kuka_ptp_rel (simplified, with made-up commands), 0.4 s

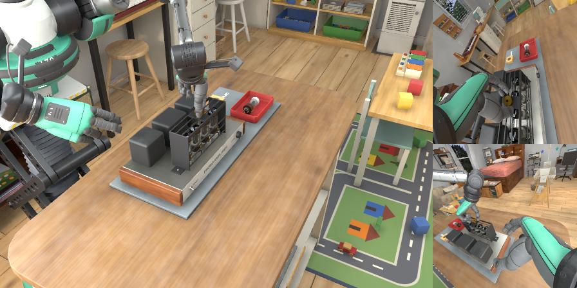R joints 59 68 -41 122 -82 53 -136, 452 -100 270, -20 68 -70, 96 29 0, 65, tips 15 7 124, 24 87 125, 6 87 125, -10 40 66, -22 39 60. L joints 122 16 -124 72 116 -111 170, 512 165 192, -1 -1 -100, 59 -81 0, 32, tips 15 -23 125, 24 -70 125, 7 -71 126, -10 -40 66, -21 -39 59. Torso joints 242. Base. Camera 1071 -517 738, -47 64 -60, 81 59 0

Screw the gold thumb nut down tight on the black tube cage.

R: GRIP(65.9)
L: PTP_REL {A1 -0.20, A2 -0.04, A3 -0.03, A4 0.17, A5 -0.35, A6 0.25, A7 -0.13}
L: GRIP(22.1)
L: SET_thumb({thumb_x 0.1, thumb_y -5.2, thumb_z 0.0})
L: SET_index({index_x 0.0, index_y 4.3, index_z 0.1})
L: SET_middle({middle_x -0.6, middle_y 5.8, middle_z -0.4})
